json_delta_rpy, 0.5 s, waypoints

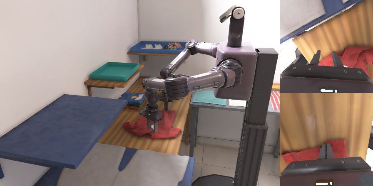R 464 -239 804, 0 0 -100, -100 6 0, 2. L 461 209 891, 0 0 -100, 86 -51 0, 40. Base. Camera 161 1365 1624, 28 -88 -39, -96 -29 -3

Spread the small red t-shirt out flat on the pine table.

{"right": {"position": {"x": 0.1, "y": -0.2, "z": -0.1}, "grip": 0.20}, "left": {"position": {"x": 0.0, "y": -0.2, "z": 0.0}}, "base": {"forward": -0.2, "left": 0.2, "turn_left": 0.0}}
